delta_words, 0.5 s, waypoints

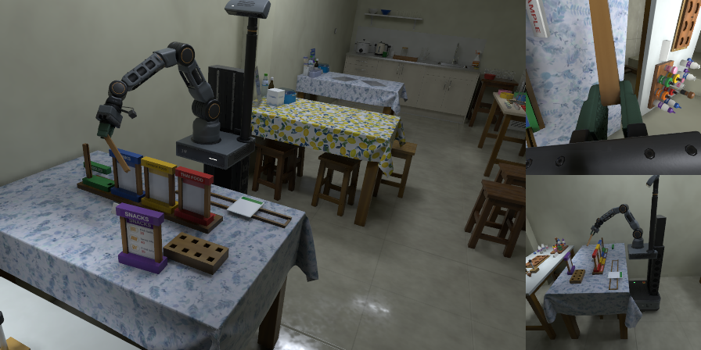R -572 516 1368, -11 77 -63, -13 -64 -76, 17. Base. Camera 839, 3 42 91, 100 -8 0

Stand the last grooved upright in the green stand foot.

R left 60 down 36 away 111 tipnear 9 cw 30 tipright 15 close 17 B500500500
